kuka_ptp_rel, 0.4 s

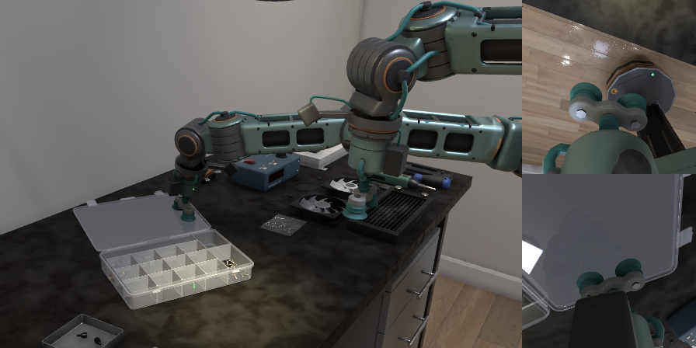R joints 99 11 -4 24 27 -64 -55, 746 -465 780, 9 -27 -96, 30 -91 28, 0. L joints 143 -6 43 73 52 -65 129, 559 24 997, 0 -2 -100, -65 -76 2, 40. Torso joints 489. Camera 873 690 1297, -23 -91 -34, -97 22 7

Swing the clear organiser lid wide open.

R: PTP_REL {A1 0.06, A2 0.03, A3 0.02, A4 -0.02, A5 -0.15, A6 -0.39, A7 -0.06}
R: GRIP(40.0)
L: PTP_REL {A1 0.01, A2 0.22, A3 0.06, A4 0.19, A5 -0.03, A6 0.13, A7 -0.04}
